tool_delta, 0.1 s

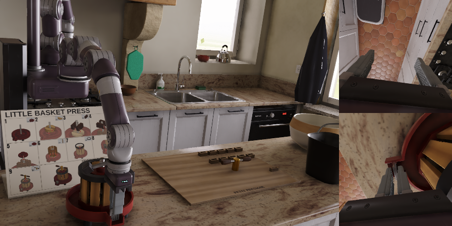R -106 546 912, 0 100 -1, -50 1 87, 14. L -559 268 1967, 0 100 0, -51 0 86, 94. Base. Camera 623, 2 26 97, 100 -10 0

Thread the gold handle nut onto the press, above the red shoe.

R497500477500500500500 L500501500500500500500 B500500500
